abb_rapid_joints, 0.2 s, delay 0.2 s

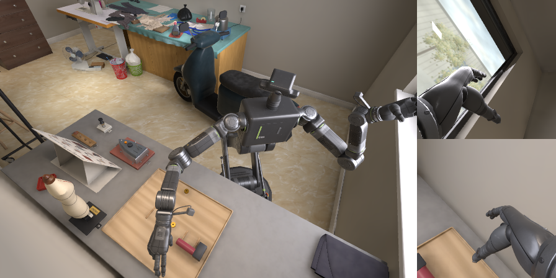R joints 53 62 -18 70 55 -57 10, 603 -601 190, 33 -1 -94, 89 -32 32, 96, tips 15 -12 123, 24 104 125, 6 105 125, -10 40 66, -21 39 60. L joints 70 31 0 131 -3 -64 91, 412 309 663, 84 -32 44, 0 -81 -59, 96, tips 15 12 123, 21 -106 124, 4 -106 125, -13 -107 122, -28 -104 102. Torso joints 246. Base. Camera 816 -502 1088, -66 14 -74, 17 98 3
T_ROB_R: MoveAbsJ [53.0,62.1,-17.7,70.0,55.3,-57.4,10.4], vmax, fine, tool0;
T_ROB_R: g_MoveTo 96.0;
T_ROB_R: Set_thumb [15.0,-11.7,123.1];
T_ROB_R: Set_index [23.6,104.4,124.6];
T_ROB_R: Set_middle [6.3,105.4,125.2];
T_ROB_R: Set_ring [-9.9,40.0,66.3];
T_ROB_R: Set_little [-21.3,39.2,60.0];
T_ROB_L: MoveAbsJ [69.8,31.1,-0.4,131.4,-2.8,-64.0,90.5], vmax, fine, tool0;
T_ROB_L: g_MoveTo 96.0;
T_ROB_L: Set_thumb [15.0,12.0,123.1];
T_ROB_L: Set_index [21.1,-105.7,124.2];
T_ROB_L: Set_middle [4.0,-106.2,125.3];
T_ROB_L: Set_ring [-12.6,-106.9,121.5];
T_ROB_L: Set_little [-28.1,-104.4,102.2];
Set_torso [245.7];
Set_base [0.0,0.0,0.0];

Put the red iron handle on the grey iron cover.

T_ROB_R: MoveAbsJ [56.3,59.5,-22.5,72.0,48.8,-72.0,22.6], vmax, fine, tool0;
T_ROB_R: g_MoveTo 68.1;
T_ROB_R: Set_thumb [14.9,3.2,124.6];
T_ROB_R: Set_index [23.6,82.4,125.4];
T_ROB_R: Set_middle [6.3,85.4,125.2];
T_ROB_R: Set_ring [-9.9,39.6,66.3];
T_ROB_R: Set_little [-21.0,39.2,60.0];
